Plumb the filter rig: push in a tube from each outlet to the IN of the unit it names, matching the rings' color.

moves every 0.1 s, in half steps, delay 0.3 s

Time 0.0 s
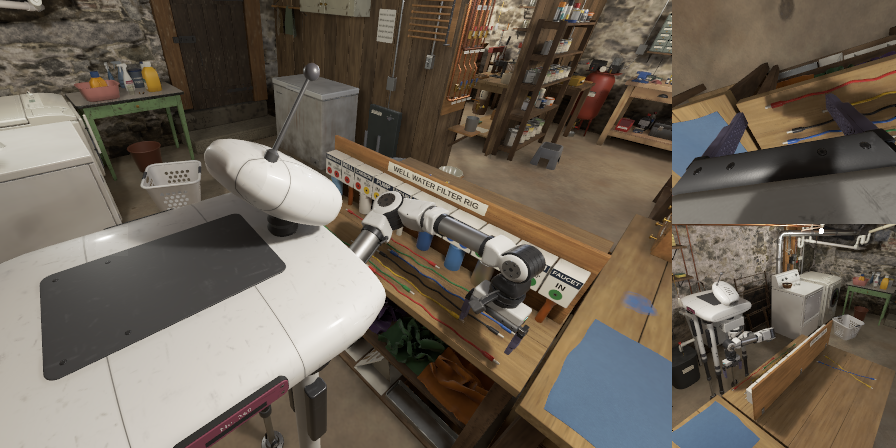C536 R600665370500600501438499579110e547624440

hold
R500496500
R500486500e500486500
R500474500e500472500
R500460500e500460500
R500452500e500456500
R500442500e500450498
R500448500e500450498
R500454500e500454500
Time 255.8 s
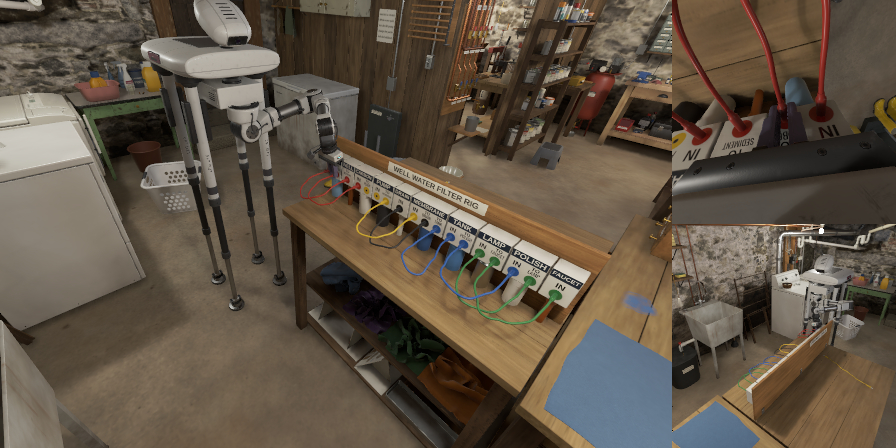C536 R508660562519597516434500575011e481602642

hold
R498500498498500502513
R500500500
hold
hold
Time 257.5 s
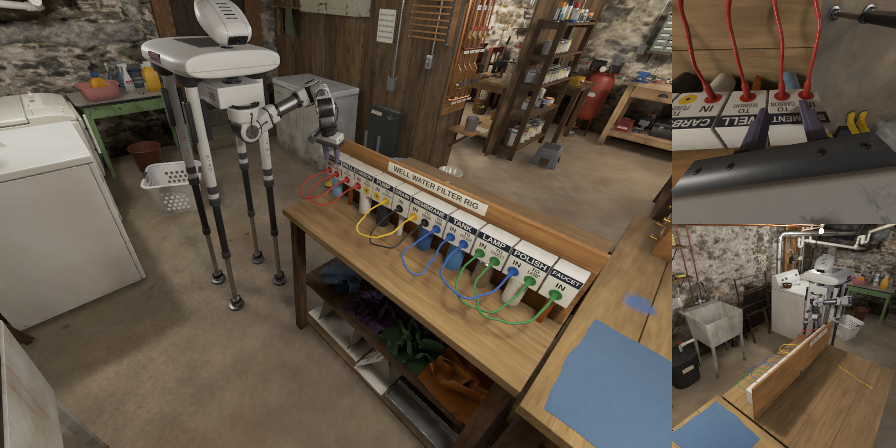C536 R505641560515597520419500559041e481589636

R589466519502420500500
R603486522502424500500
R609496522502428500500e517490455
R611504522502430500500e521490445
R613504520502430500500e524492435
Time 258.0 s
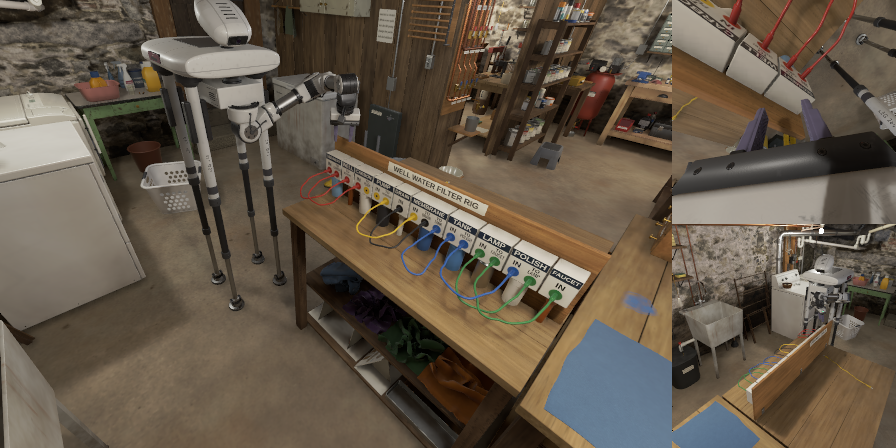C536 R517619563497597525401500488047e482583628

R613508520502430500500e526496423
R611512520504428500500e529504408
R601526518504426500500e532520404
R589542513502424500500e534538402
R570568510502422498500e532552432
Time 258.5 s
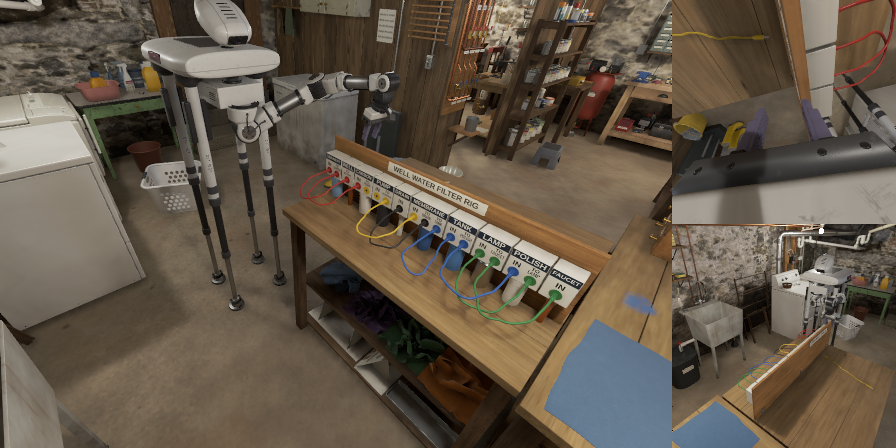C536 R544618568480596519427498432047e488581613

R550590505502420498500
R528608502502422500500
R512614499502426500500
R502614496502434500500
R500610496500442500500
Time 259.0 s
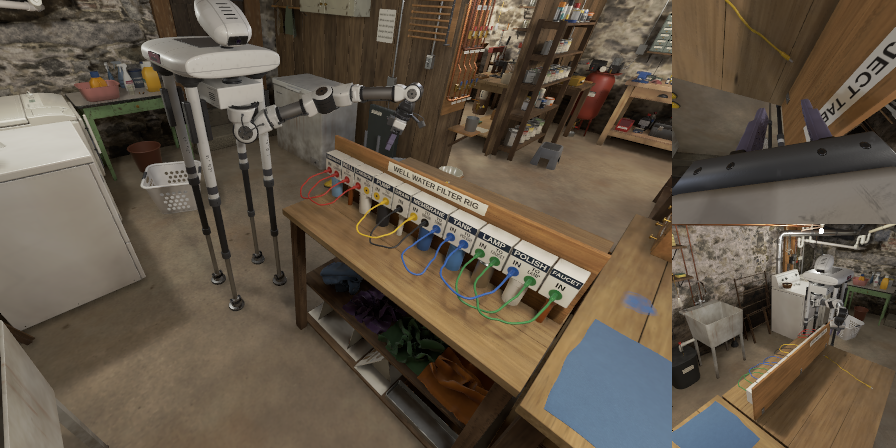C536 R564630570472596504486499401047e495591594

R500596496498460500500
R500576498498478500500
R500544500
R500518500
hold
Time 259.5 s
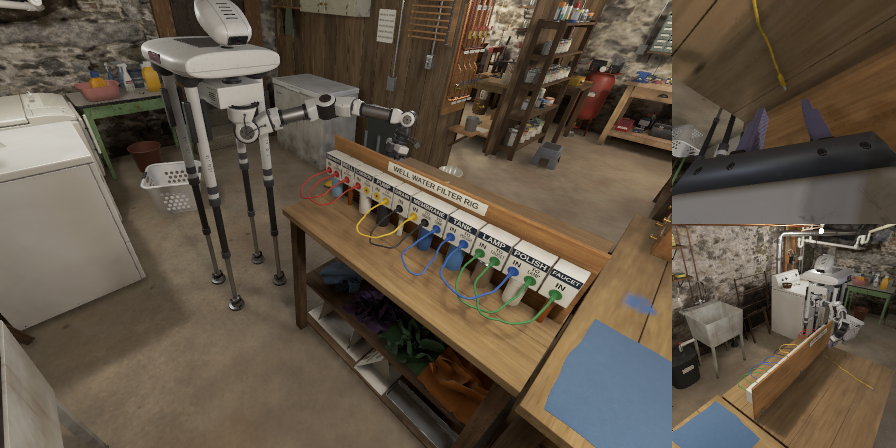C536 R566658570473596489538500408047e496600607

hold
Re500490494
Re499478488
Re499472482
R500500500e499474482
